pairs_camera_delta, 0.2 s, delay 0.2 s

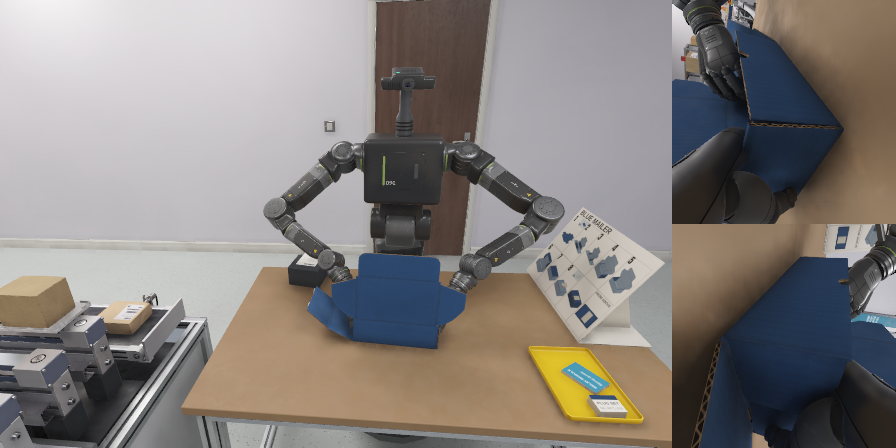R 68 298 1095, -11 85 -52, 99 4 -15, 0, tips 17 29 124, 21 45 124, 5 45 123, -12 46 121, -28 49 109. L 297 313 1082, -8 97 -24, 99 5 -11, 4, tips 16 -45 123, 21 -64 123, 4 -65 124, -12 -66 121, -27 -68 109. Base. Camera 727, -3 -93 -37

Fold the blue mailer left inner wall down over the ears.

R: position x=+0 y=-22 z=-5 rotation rx=+0.0 ry=+0.0 rz=-0.1 grip=+24 thumb thumb_x=-1 thumb_y=-10 thumb_z=+0 index index_x=+0 index_y=+20 index_z=+2 middle middle_x=+0 middle_y=+19 middle_z=+2 ring ring_x=+0 ring_y=+19 ring_z=+1 little little_x=+0 little_y=+18 little_z=+0 | L: position x=+0 y=+7 z=+4 rotation rx=-0.9 ry=+0.6 rz=+0.5 grip=-4 thumb thumb_x=+3 thumb_y=-28 thumb_z=-14 index index_x=+0 index_y=+8 index_z=-2 middle middle_x=+0 middle_y=+6 middle_z=-2 ring ring_x=+0 ring_y=+2 ring_z=-1 little little_x=-1 little_y=+2 little_z=+0 | base forward=+0 left=+0 turn_left=+0.0
